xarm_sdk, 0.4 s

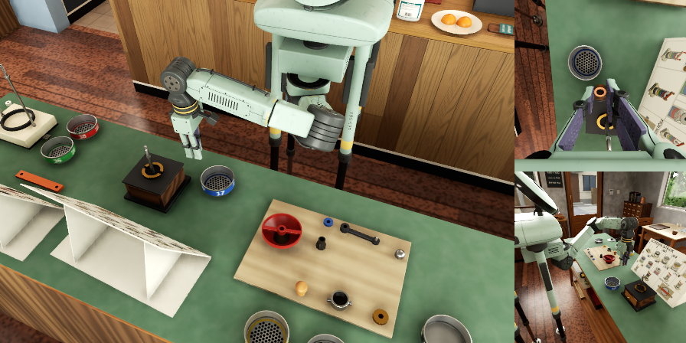R 550 -239 1000, 0 3 -100, 100 3 0, 19. Base. Camera 1274 217 1812, -63 -24 -74, -33 94 -2
arm.set_servo_cartesian([549.8, -239.1, 999.8, -179.8, -1.9, 91.7])
arm.set_gripper_position(133)
base.move(0.0, 0.0, 0.0)

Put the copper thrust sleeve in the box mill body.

arm.set_servo_cartesian([569.9, -345.4, 1037.6, -180.0, 9.2, 92.3])
arm.set_gripper_position(91)
base.move(-0.2, 0.0, 0.0)
